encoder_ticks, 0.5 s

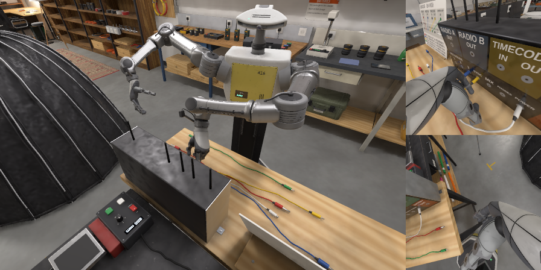R joints 88 138 -118 105 -42 63 -146, 304 -531 1021, 4 88 -47, 48 -42 -77, 104, tips 9 -10 133, 25 112 135, 7 113 135, -11 113 131. L joints 96 14 -80 91 -120 92 -29, 551 -169 949, 19 -40 -89, -70 -69 16, 13, tips 16 -30 122, 18 -72 124, 7 -47 80, -11 -43 72. Torso joints 684. Base. Camera 1075 111 1576, -71 -29 -64, -36 93 -3
3050,3613,704,3241,1569,2765,386,104,9,-10,133,25,112,135,7,113,135,-11,113,131,3136,2211,1139,3082,678,3095,1721,13,16,-30,122,18,-72,124,7,-47,80,-11,-43,72,684,0,0,2048

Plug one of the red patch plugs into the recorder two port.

3050,3613,705,3242,1568,2765,386,104,9,-10,133,25,112,135,7,113,135,-11,113,131,3157,2216,1130,3158,638,2995,1594,13,17,-31,122,18,-72,124,7,-47,80,-11,-44,71,684,0,0,2048
